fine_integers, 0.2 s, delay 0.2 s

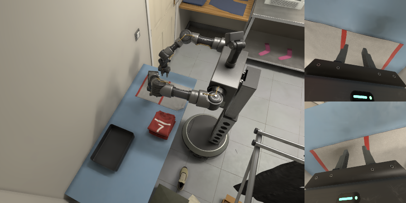R 581 -109 94, -5 0 -100, -100 -2 6, 42. L 577 145 95, -5 -1 -100, 100 1 -5, 42. Base. Camera 97 987 1573, 27 -44 -85, -90 -43 -6
58064,-10860,9416,22133,-21720,-585,4193,57653,14548,9548,-21863,-22142,594,4213,0,0,0

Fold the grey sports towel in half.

59938,-10780,9154,22136,-21740,-549,4193,59466,14770,9258,-21845,-22129,614,4213,1,0,1
